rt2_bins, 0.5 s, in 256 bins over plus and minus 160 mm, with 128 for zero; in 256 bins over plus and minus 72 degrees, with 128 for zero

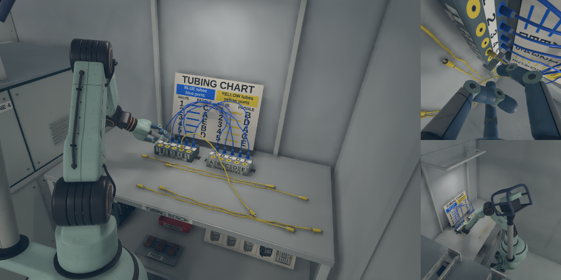R 510 38 109, 47 -68 -57, 25 -51 82, 29, tips 0 29 102, 17 9 146, -17 10 146. Base. Camera -447 -423 712, 84 22 -49, 28 -96 4

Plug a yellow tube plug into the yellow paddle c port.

0 44 103 132 108 181 149 203 128 128 128 128 128 128 128 128 128 128 128 128
